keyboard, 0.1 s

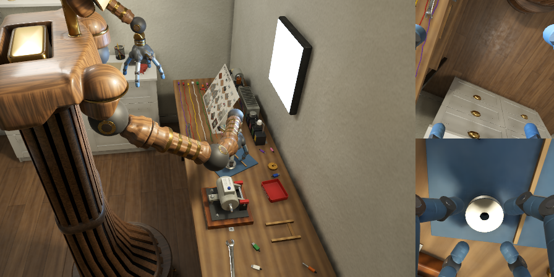R 161 1279 1360, 0 100 0, 100 0 -7, 80, tips 0 -52 178, 49 0 179, 0 48 178, -48 0 178. L -339 951 1685, 0 100 0, -16 0 -99, 195, tips 0 110 179, 110 0 179, 0 -110 179, -110 0 179. Base. Camera 2166, 2 64 77, 100 -2 0

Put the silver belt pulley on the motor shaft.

R> x1 thumb 0 -3 0
